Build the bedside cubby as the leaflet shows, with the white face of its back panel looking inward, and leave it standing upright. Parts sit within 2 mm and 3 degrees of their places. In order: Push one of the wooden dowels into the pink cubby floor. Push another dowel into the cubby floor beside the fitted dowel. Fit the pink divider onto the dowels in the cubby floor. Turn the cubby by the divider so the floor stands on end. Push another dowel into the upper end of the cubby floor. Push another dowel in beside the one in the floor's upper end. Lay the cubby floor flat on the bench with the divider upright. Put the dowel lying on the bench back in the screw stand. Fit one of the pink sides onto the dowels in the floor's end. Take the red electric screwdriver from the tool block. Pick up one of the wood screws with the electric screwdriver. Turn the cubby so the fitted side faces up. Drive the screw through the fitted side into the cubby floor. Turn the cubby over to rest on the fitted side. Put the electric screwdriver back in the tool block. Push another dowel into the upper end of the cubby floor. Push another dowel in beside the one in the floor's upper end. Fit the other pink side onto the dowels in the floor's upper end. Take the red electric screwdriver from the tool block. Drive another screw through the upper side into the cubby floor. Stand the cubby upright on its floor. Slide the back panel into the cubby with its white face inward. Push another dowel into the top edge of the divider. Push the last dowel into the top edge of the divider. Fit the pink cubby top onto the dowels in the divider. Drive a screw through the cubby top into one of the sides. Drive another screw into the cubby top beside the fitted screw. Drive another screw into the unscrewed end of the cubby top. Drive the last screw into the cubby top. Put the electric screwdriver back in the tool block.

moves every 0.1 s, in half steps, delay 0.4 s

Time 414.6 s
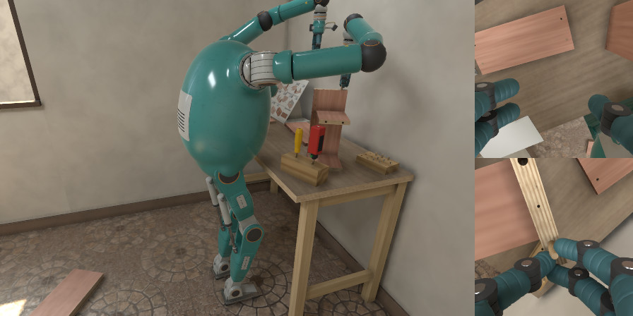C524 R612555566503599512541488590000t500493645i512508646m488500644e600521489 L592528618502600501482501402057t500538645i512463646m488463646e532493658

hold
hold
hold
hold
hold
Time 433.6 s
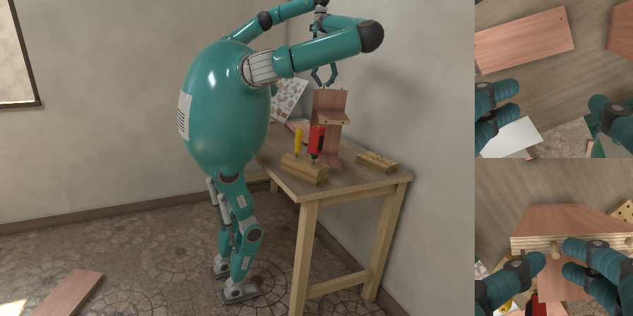C524 R591555569510599503599491487013t500484645i512515647m488514646e598506494 L593528618502600501482501402057t500538645i512463646m488463646e532493657

R520502504497500512500
R517502505498500510500
R509506504498500506500
R502514501
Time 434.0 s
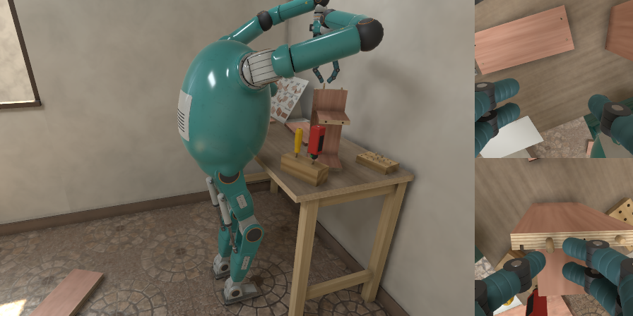C524 R594552569503600501599497487013t500484645i512515647m488514646e598506495 L592528618502600501482501402057t500538645i512463646m488463646e532493657

R500518500
R502524501t500499501
R503528499t500498501
R503530499t500497502
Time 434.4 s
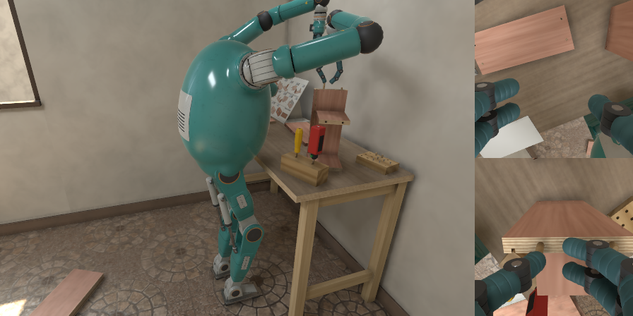C524 R595553570499600500599501487012t500485645i512515647m488514646e598507496 L592528618502600501482501402057t500538645i512463646m488463646e532493657

R504534500
R505538498t500495503
R505542498t500494504
R508544497t500493505
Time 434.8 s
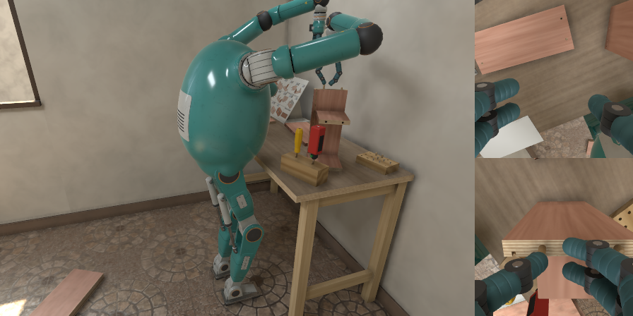C524 R595555570499600501599501487011t500487643i512515647m488514646e599508496 L592528618502600500482501402057t500538645i512463646m488463646e532493657

Rt500492505
R508538497t500491506
Rt500490506
Rt500489507
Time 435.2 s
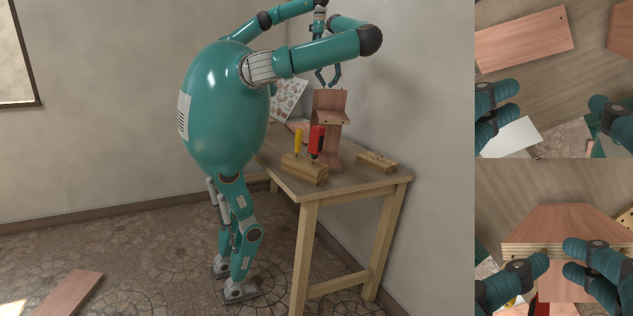C524 R594556570498600502599502487010t500488643i512515647m488514646e599510495 L592529618502600500482501402057t500538645i512463646m488463646e532493657

R508532497t500488507
R506510496t500487507
R503488499498500499500t500486506
R497470503t500487505
R493460501503500499500t500495501
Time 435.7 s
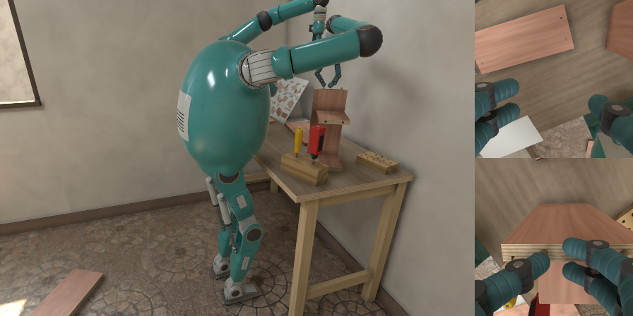C524 R594556571498600502599502487010t500488643i512515647m488514646e599510496 L592529618502600500482501402057t500538645i512463646m488463646e532493657

R494472500t500506497
R500492500t500509496
hold
hold
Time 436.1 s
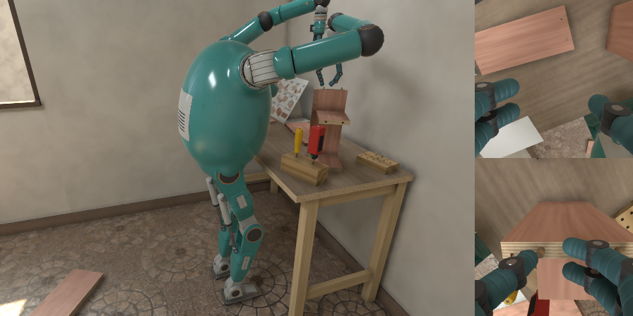C524 R594551571498600501599503487023t500475650i512515647m488514646e599507496 L593528618502600501482501402057t500538645i512463646m488463646e532493658

hold
hold
R498504499
hold
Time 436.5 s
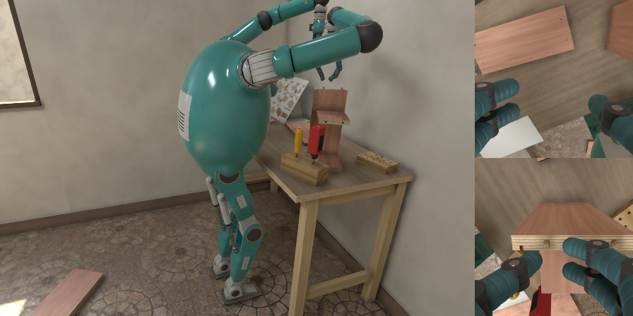C524 R594549571498600502599503487015t500483646i512515647m488514646e598507496 L593528618502600501482501402057t500538645i512463646m488463646e532493657

hold
hold
hold
B499501499
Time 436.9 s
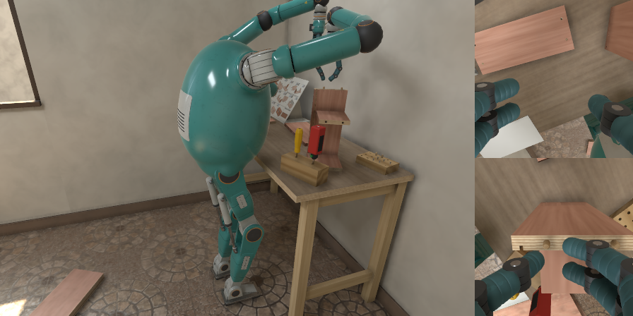C524 R594550570498600502599502487014t500483646i512515647m488514646e598507496 L592528618502600501482501402057t500538645i512463646m488463646e532493657

B497503496
B493507493
B489511489
B486515485
B483519481
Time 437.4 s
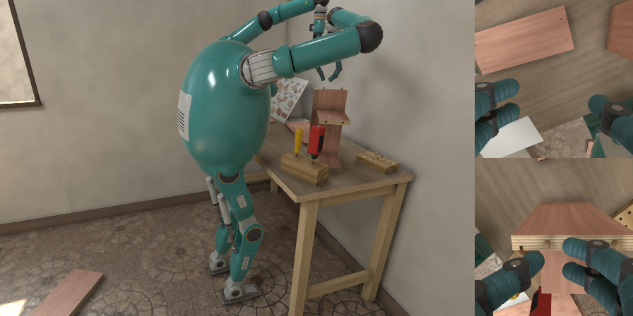C524 R593550570498600502599503486014t500483646i512515647m488514646e597507496 L592528618502600501481501402057t500538645i512463646m488463646e532493657

B480523478
B478526475
B475528472
B472530469
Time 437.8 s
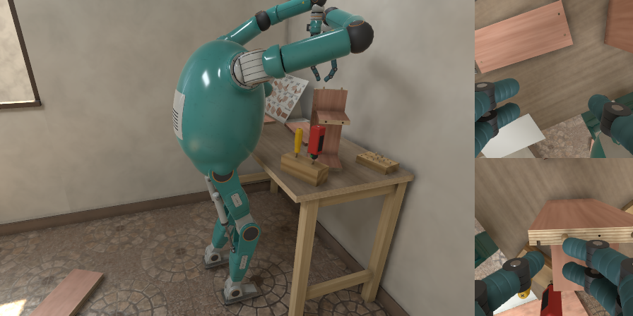C524 R586550569498600502598503482014t500483646i512515647m488514646e587507495 L587528617502600501477501403057t500538645i512463646m488463646e528493659

B470533466
B469535465
B468537463
B467538462
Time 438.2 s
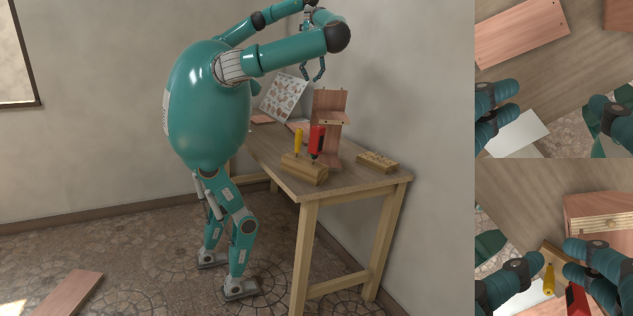C524 R573550569498600502596503474014t500483646i512515647m488514646e567507494 L577528616502600500469501405057t500538645i512463646m488463646e522493663

B466539461
B466539461
B465540461
B465539461
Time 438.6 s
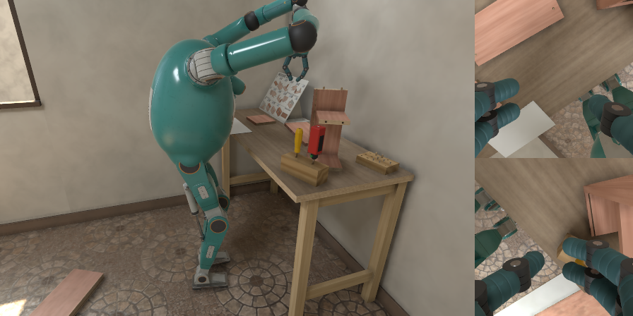C524 R554550570498600502593503463014t500483646i512515647m488514646e540507496 L565528616502600500458501409057t500538645i512463646m488463646e515493669

B466538462
B468537463
B469536465
B471534467
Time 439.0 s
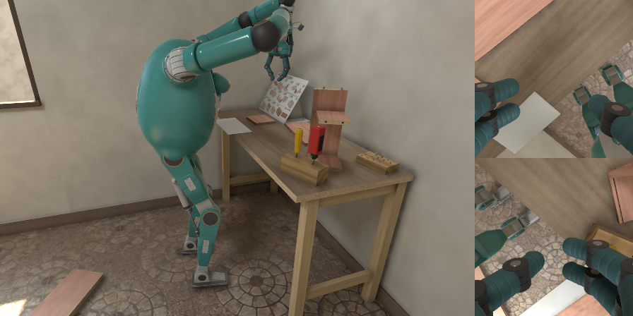C524 R535550573498600503588503452014t500483646i512515647m488514646e512507502 L551528618502600500448501415057t500538645i512463646m488463646e508493676

B472531469
B474528471
B477525474
B480522477
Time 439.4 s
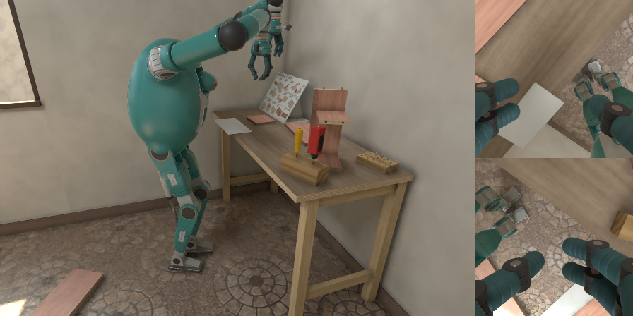C524 R518550578499600503582503443014t500483646i512515647m488514646e488507510 L538528621502600500439501421057t500538645i512463646m488463646e503493684

B483519481
B486516485
B489512488
B492508491
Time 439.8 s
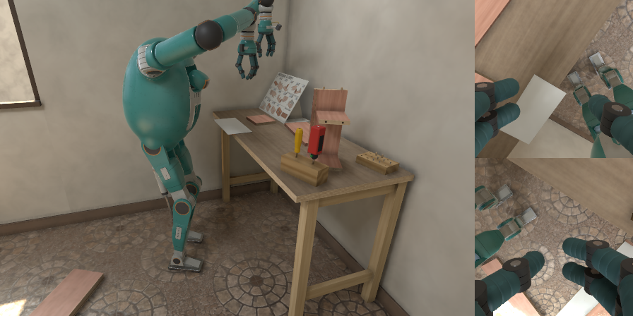C524 R506550583499600503577502436014t500483646i512515647m488514646e470507517 L529528624502600499433501426057t500538645i512463646m488463646e499493689

B496504496
hold
hold
hold
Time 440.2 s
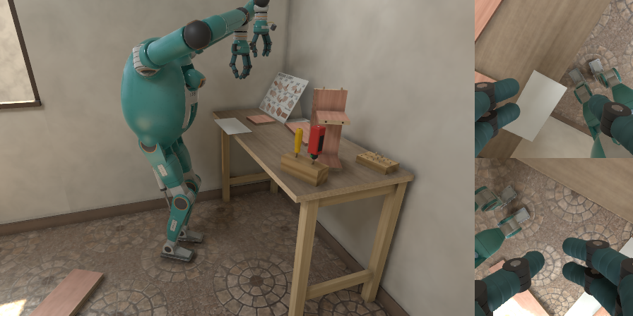C524 R500550586499600503574502433014t500483646i512515647m488514646e462507521 L525528626502600499430501429057t500538645i512463646m488463646e497493692

R500500500
hold
hold
hold
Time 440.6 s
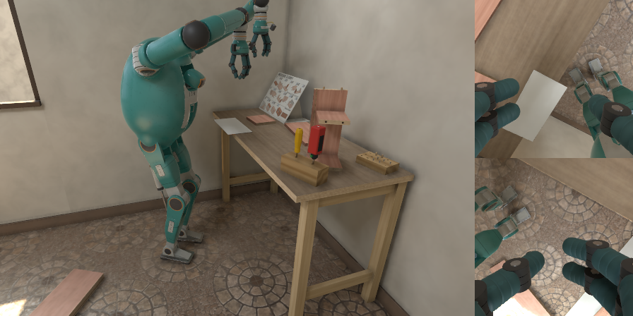C524 R500550585499600503574503433014t500483646i512515647m488514646e462507522 L526528626502600499430501429057t500538645i512463646m488463646e497493692

L504526522500504500500t500504500i500496500m500496500
L507554545500506502500t500513500i500487500m500487500
L511574565501508504500t500520500i500479500m500480500
L512582571500510502500t500525500i500475500m500475500
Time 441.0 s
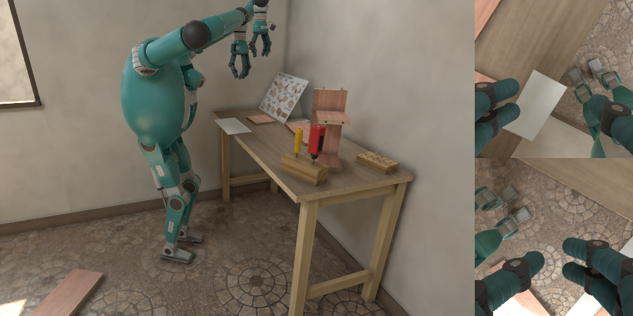C524 R500550585499600503574503433014t500483646i512515647m488514646e461507522 L525528626502600499430501429057t500538645i512463646m488463646e497493692

L511586573500512502500t500523500i500477500m500477500
L511586573500510502500t500524495i500473494m500473494
L511586573500510502500t500519494i500479493m500479493
L509586574500510502500t500515494i500487494
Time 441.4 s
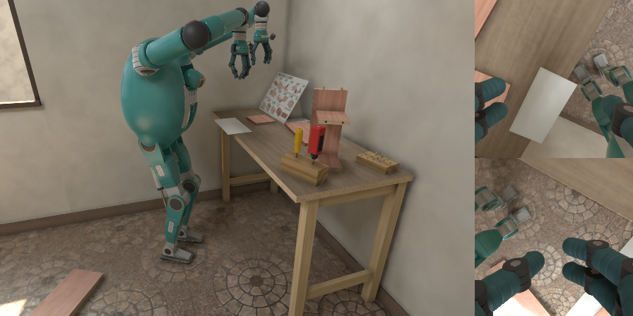C524 R500550586499600503574503433014t500483646i512515647m488514646e461507522 L528543638501600499425500433096t500557646i512444647m488444647e499501706

L509586574500510502500e481534559
L511586573500510502500t500503498e478530553
L511586573500512502500
L509586574500510500500
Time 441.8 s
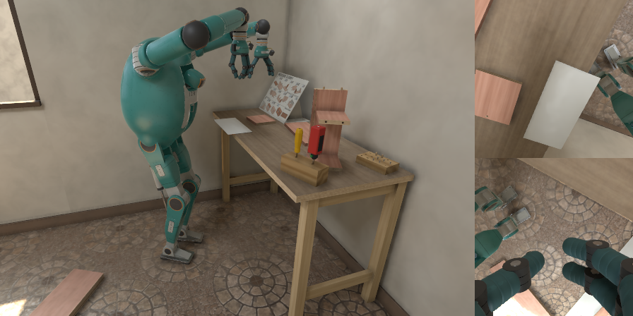C524 R500550585499600503574503433014t500483646i512515647m488514646e461507522 L530564656499600500420499440126t500585640i512417641m488417641e496511721

L507588574500510500500
L509584574500510500500
L509584574500510500500
L509586574500510500500
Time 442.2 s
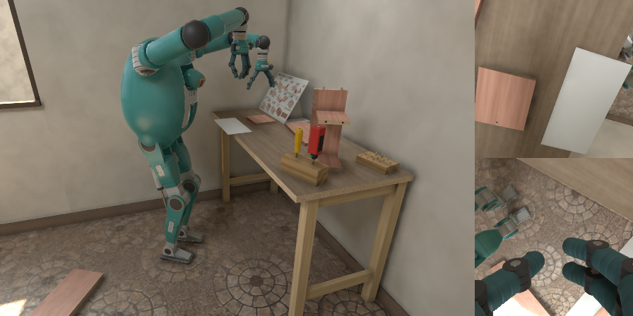C524 R500550585499600503574503433014t500483646i512515647m488514646e461507522 L532581671499600500416499446126t500586639i512416640m488416640e491518733

L509586576500510500500
L507584574500510498500
L507582572500510498500e482522520
L506580570500510498500e487522515
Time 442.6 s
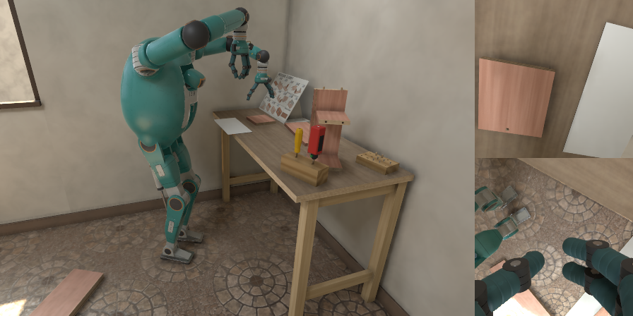C524 R500550585499600503574503433014t500483646i512515647m488514646e461507522 L535600687498600500412498453126t500586639i512416640m488416640e486525741

R500500500 L507570564500508498500
L505562554500506498500
L504546540500506498500
L502534530502504498500
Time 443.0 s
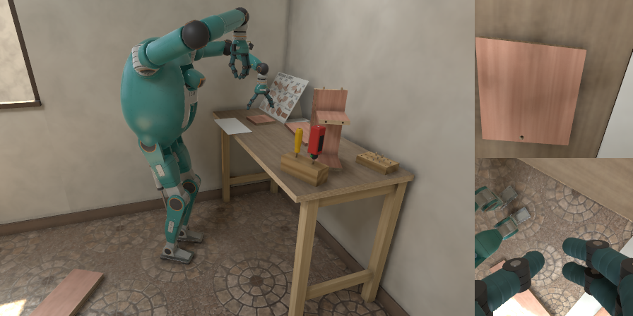C524 R500550585499600503574502433014t500483646i512515647m488514646e461507522 L536618703499600500408499460126t500586639i512416640m488416640e482531745

L501518516502502498500
L501506504
hold
hold
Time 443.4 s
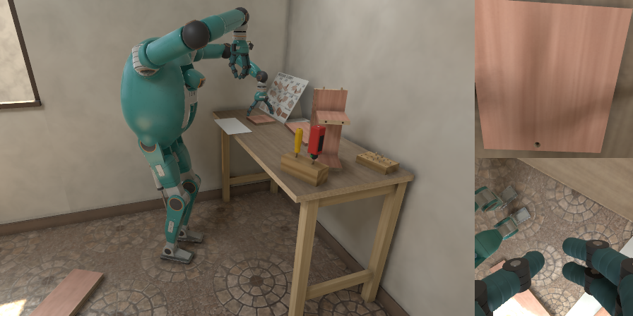C524 R500550586499600503574502433014t500483646i512515647m488514646e461507522 L537629713500600500407500464126t500586639i512416640m488416640e481536747

hold
L505500497
L511500494
L509500494
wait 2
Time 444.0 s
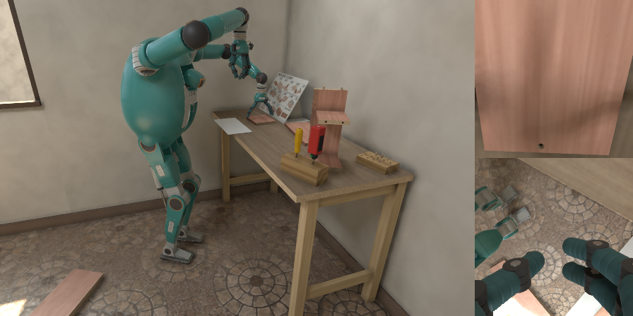C524 R500550585499600503574503433014t500483646i512515647m488514646e461507522 L538630713500600500407500464126t500586639i512416640m488416640e481536747

hold
hold
L500502500
L500506500
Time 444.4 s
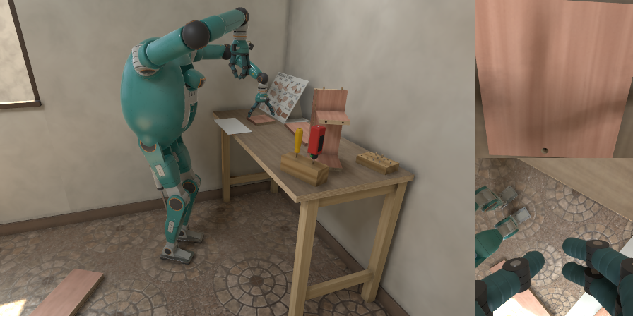C524 R500550585499600503574503433014t500483646i512515647m488514646e461507522 L539630712500600500407500464126t500586639i512416640m488416640e482537746

L500510502
L500510502
L500510500
L500510500
L500510500
L500510500498502500500
